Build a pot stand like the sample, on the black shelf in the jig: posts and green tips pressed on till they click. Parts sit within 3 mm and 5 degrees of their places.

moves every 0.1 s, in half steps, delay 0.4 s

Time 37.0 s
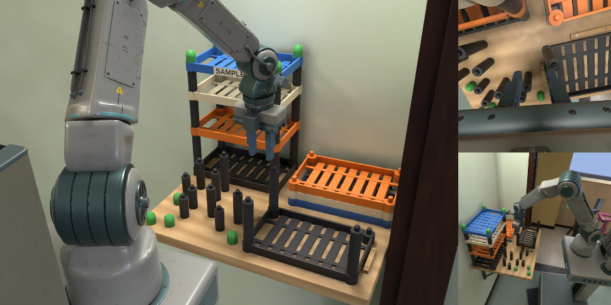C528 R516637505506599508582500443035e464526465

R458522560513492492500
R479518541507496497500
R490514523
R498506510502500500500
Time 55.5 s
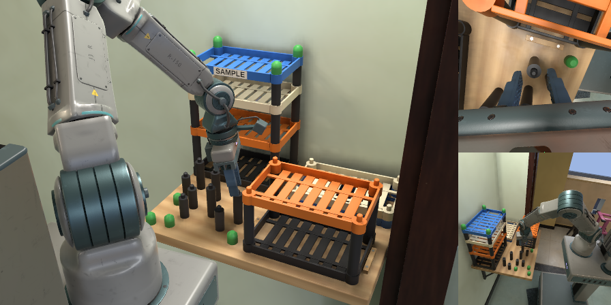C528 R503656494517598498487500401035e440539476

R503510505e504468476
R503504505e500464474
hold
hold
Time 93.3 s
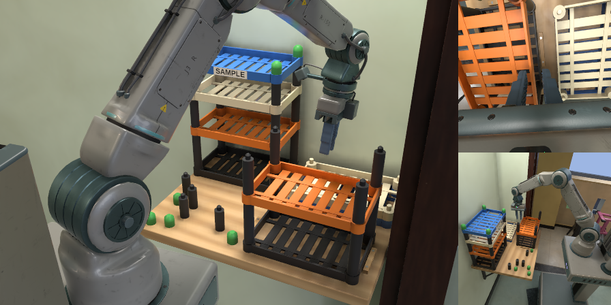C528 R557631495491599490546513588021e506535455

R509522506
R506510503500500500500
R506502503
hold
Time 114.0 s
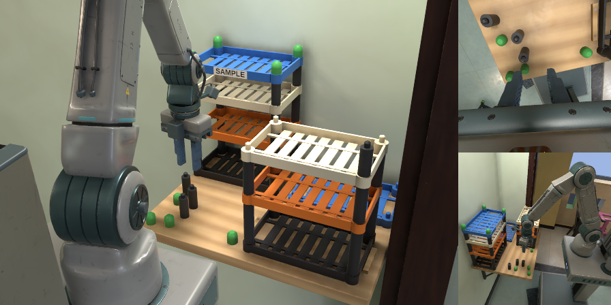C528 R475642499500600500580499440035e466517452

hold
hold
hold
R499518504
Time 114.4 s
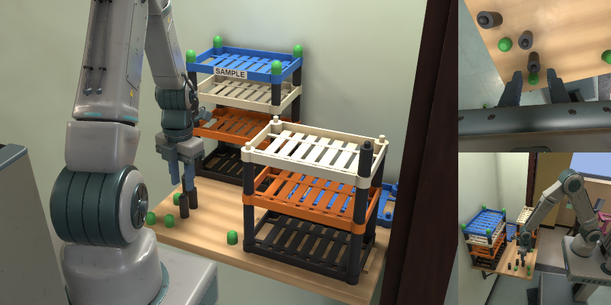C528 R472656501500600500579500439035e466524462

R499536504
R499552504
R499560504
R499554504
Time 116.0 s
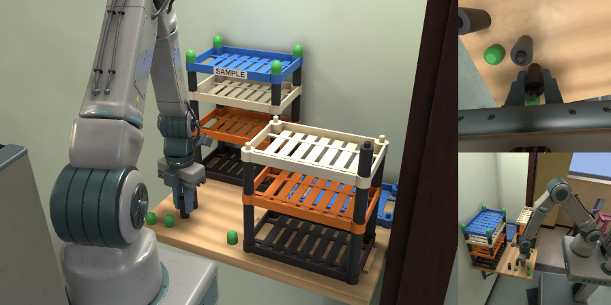C528 R471672501500600501580500440022e468535473

R518438489
R527424482
R536414477
R539410472498500502500
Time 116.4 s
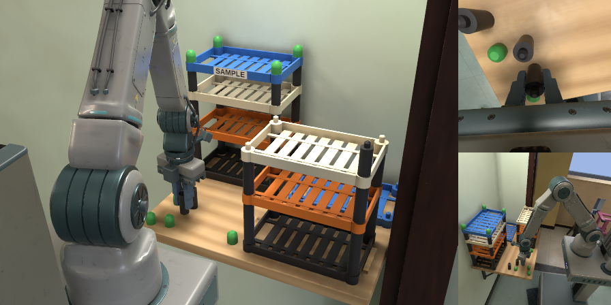C528 R472667501500600501580500440022e468533471

R541410470
R544412468
R546414467
R548416465
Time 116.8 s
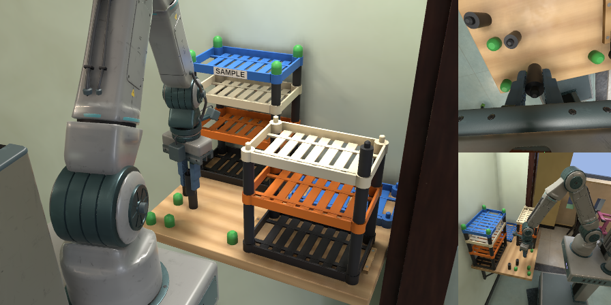C528 R478650496500600501580500440022e469521458

R548416465
R551418462
R553420460
R556424456
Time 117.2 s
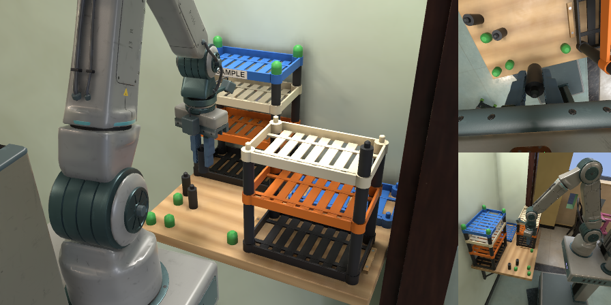C528 R488628487499600500580501440022e469510436

R558430457
R553442458
R548456463
R537478471
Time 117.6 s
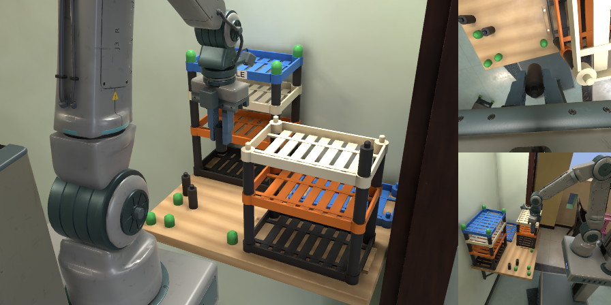C528 R498613479499600500580501440022e467506425

R525494482
R513502494
hold
hold
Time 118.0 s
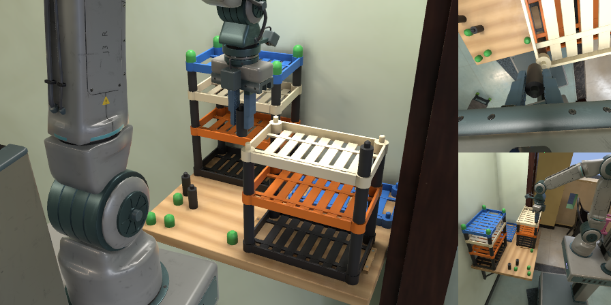C528 R508601470499600500580501440022e464504415

hold
R500510502500500498500
R500518502
R499524504
R501526504
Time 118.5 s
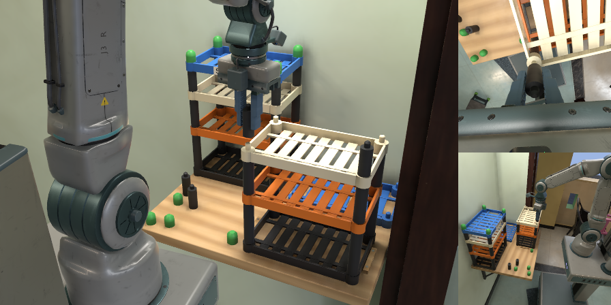C528 R510601468500600500580500440022e465504414

R501526504
R502524502
R502524502
R504524503
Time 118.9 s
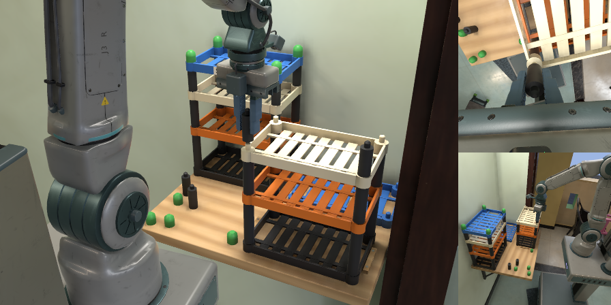C528 R510604468500600500580500440022e465504415

R504528503
R504532503500500500500
R502532502
R502528502
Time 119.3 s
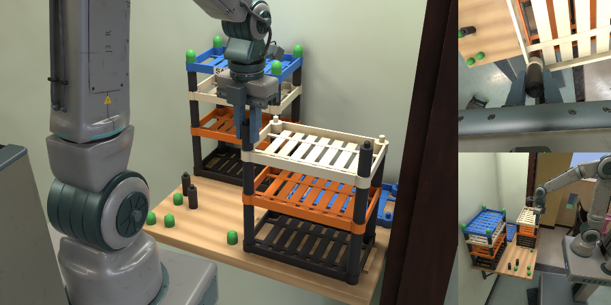C528 R510608468500600500580500440022e466505417

R502514502
R502498502
R502494502
hold
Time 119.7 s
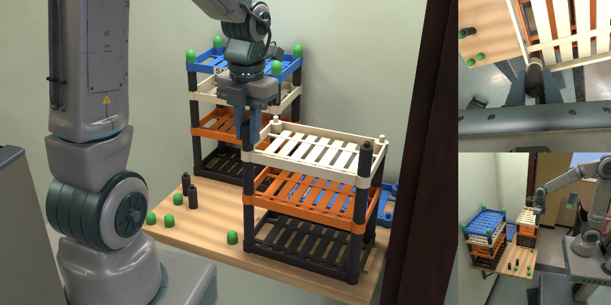C528 R510609468501600501580500440022e466504417

hold
hold
R504504501
R504506501500500498513
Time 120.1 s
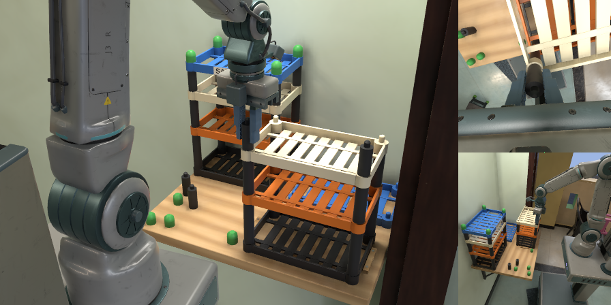C528 R510608468500600501580500440022e466505417

R504506501
hold
hold
R502500502
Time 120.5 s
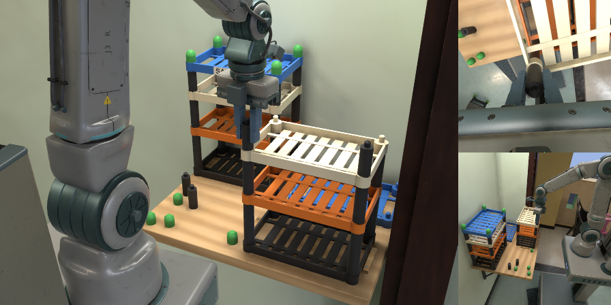C528 R510609468500600501580500440024e466505417

R502486502
R501470504
R501452504
R499442506
R493446517
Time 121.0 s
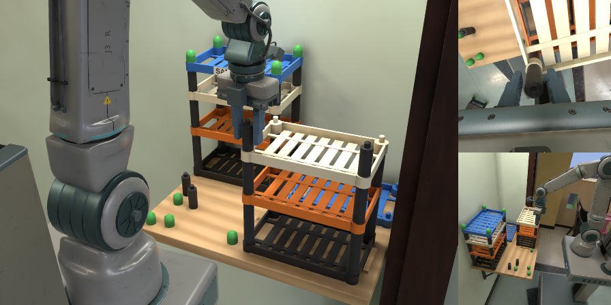C528 R510608468501600501580500440035e466504416

R483464532
R471490552498500502500
R463512569
R455536578
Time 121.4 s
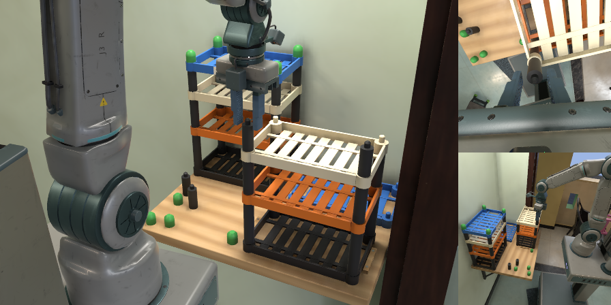C528 R510599468501600501580500440035e463504412

R453554580
R453564580
R455570578
R456574572502500498500
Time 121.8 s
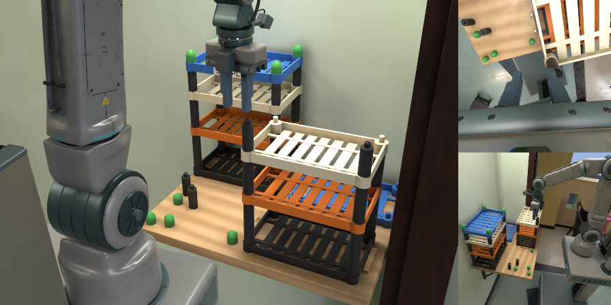C528 R504595478501600500580500440035e464504416

R457578568
R459580566
R461582567500500502500
R462584563
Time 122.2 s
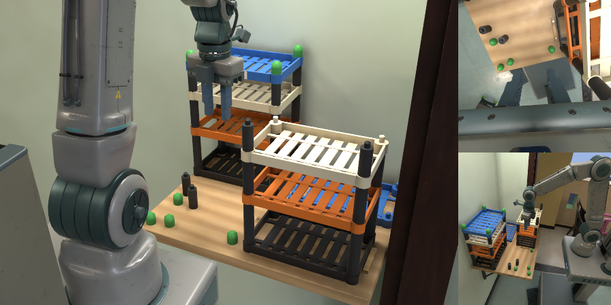C528 R493608494501600500580499440035e467508430

R462586561
R464590559
R465590557
R469584552
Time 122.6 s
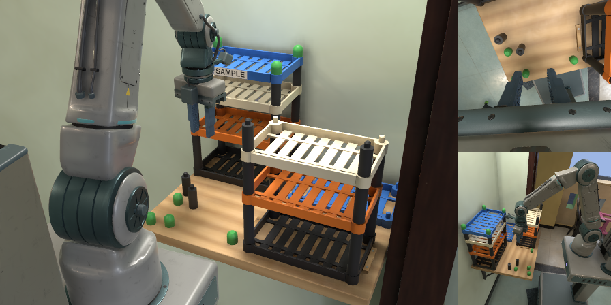C528 R484625507501600500580499440035e469515447

R475576543
R483560532
R489542520
R496522512
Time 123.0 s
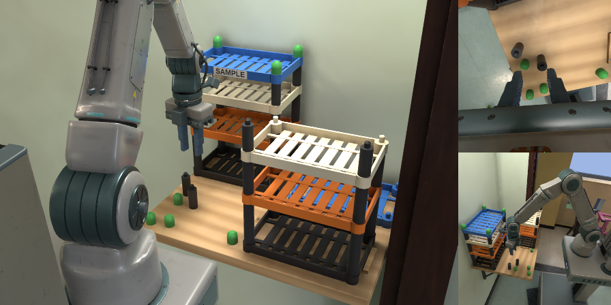C528 R475646521501600500580499440035e468529467

R499508504
hold
hold
R500518502
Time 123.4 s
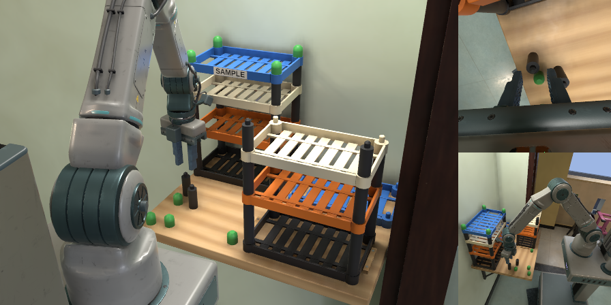C528 R471656526501600500580500440035e467535473

R500536502498502502500
R502554502
R501560504
R499554504
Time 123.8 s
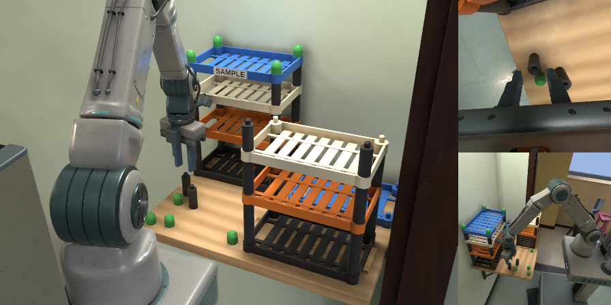C528 R471657526501600501580500440035e467536474

R499540504
R501524504
R501512504
hold
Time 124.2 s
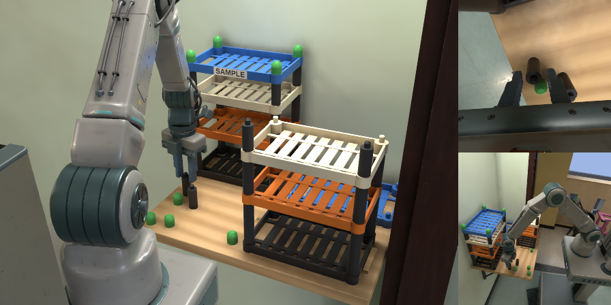C528 R471666525500600499579500439035e468541478

hold
R502502502500500500465
hold
R501504504
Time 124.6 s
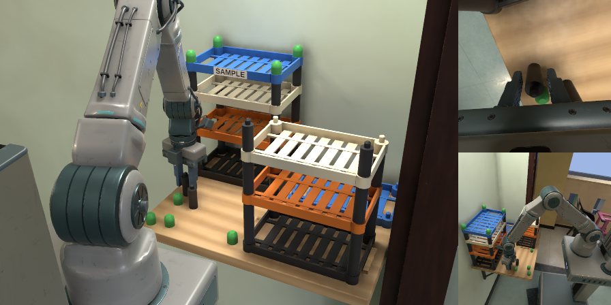C528 R471671526500600500579500439035e468544481

hold
R501502504
R502488502
R504470501
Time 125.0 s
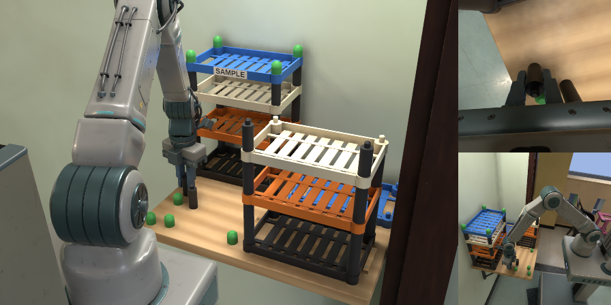C528 R471671525500600500579500439022e469544481

R513448492
R525430482500502500500
R537416473500504500500
R543410470500506500500
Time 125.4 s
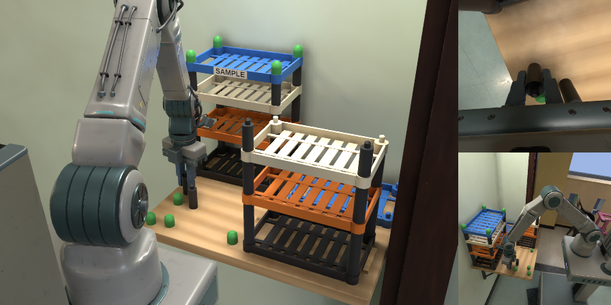C528 R471669525500600500579500439022e468543480

R549410469498506500500
R556412468498506500500
R560416469498508500500
R562418469500508500500
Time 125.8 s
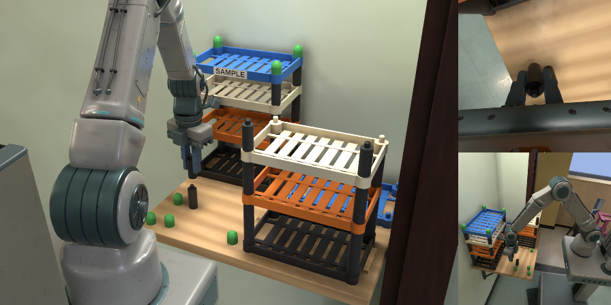C528 R477653521500600500578500437022e470533471

R566418470500508500500
R570420471498506500500
R573424473498506500500
R577426476500506500500
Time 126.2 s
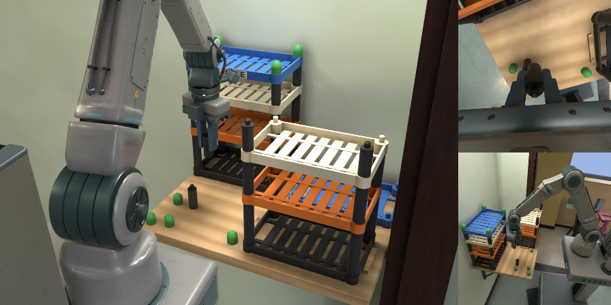C528 R489634513500600500575500433022e473522457

R581430474500508500500
R583434475500508500500
R578446480
R569458485498502500500
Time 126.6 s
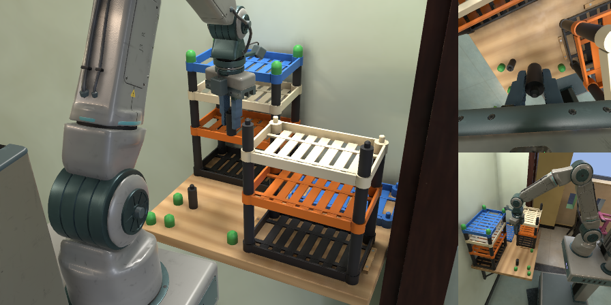C528 R503617506500600500571500430022e475515446

R554476490498502500500
R537492496
R520500499
hold
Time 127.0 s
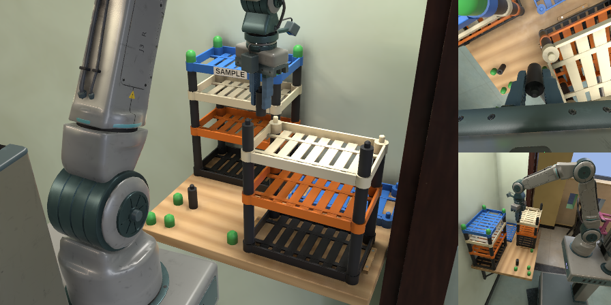C528 R520604501500600500568500427022e477513440

hold
hold
R499508504
R500516502
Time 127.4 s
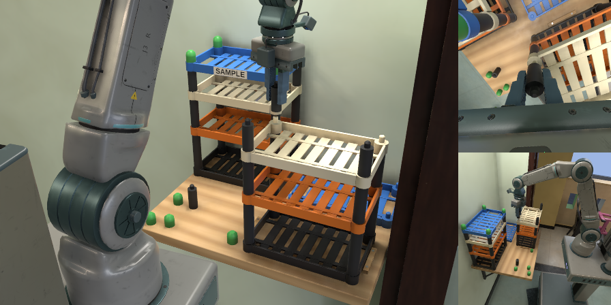C528 R526601499500600500568500426022e480514440

R500524502498500502500
R502526502
R503526505
R501524504
R502524502
